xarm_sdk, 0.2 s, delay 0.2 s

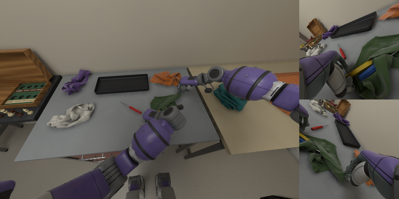R 531 -245 847, 4 6 -100, 61 79 7, 0, tips 17 46 121, 23 57 126, 6 51 123, -10 43 56. L 367 -38 807, 0 0 -100, -64 -77 1, 3, tips 18 -33 107, 19 -58 109, 6 -44 63, -10 -42 56. Base. Head -5 55. Camera 143 -6 1341, 57 -5 -82, -9 -100 0
right.set_servo_cartesian([530.6, -245.0, 847.2, 175.9, 0.0, 142.1])
right.set_gripper_position(0)
right.move_thumb(16.7, 46.5, 121.1)
right.move_index(23.3, 56.5, 125.7)
right.move_middle(6.0, 51.4, 123.2)
right.move_ring(-10.0, 43.0, 55.8)
left.set_servo_cartesian([367.4, -38.4, 807.0, 179.7, -0.1, -40.0])
left.set_gripper_position(27)
left.move_thumb(17.6, -33.0, 106.8)
left.move_index(19.5, -57.6, 108.5)
left.move_middle(6.3, -44.5, 63.3)
left.move_ring(-9.9, -42.3, 56.3)
base.move(0.0, 0.0, 0.0)
head.move(-4.9, 54.9)

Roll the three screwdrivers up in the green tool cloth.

right.set_servo_cartesian([530.8, -245.5, 847.5, 175.9, 0.1, 142.1])
right.move_thumb(17.8, 64.5, 112.0)
right.move_index(20.5, 41.5, 119.5)
right.move_middle(5.5, 43.7, 118.8)
left.set_servo_cartesian([349.3, -22.4, 807.5, 179.9, 0.0, -42.3])
left.set_gripper_position(0)
left.move_thumb(18.5, -40.4, 102.8)
left.move_index(20.3, -49.6, 104.3)
left.move_middle(6.3, -44.0, 63.3)
left.move_ring(-9.9, -41.5, 56.8)
